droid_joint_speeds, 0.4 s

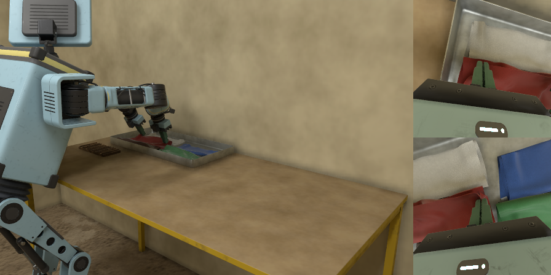R joints 114 11 -106 66 77 -63 -118, 659 -59 839, 34 0 -94, 1 -100 0, 1. L joints 108 25 -98 79 55 -62 -114, 675 139 841, 52 1 -85, 1 -100 0, 2. Torso joints 409. Base. Camera -655 -1472 1366, 73 63 -26, 66 -76 1

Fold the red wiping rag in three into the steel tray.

[-0.02, -0.02, 0.01, -0.06, 0.01, 0.01, -0.04, 1.00, -0.01, -0.01, 0.00, -0.03, -0.03, 0.03, 0.00, 1.00, 0.000, 0.000, 0.000, 0.000]
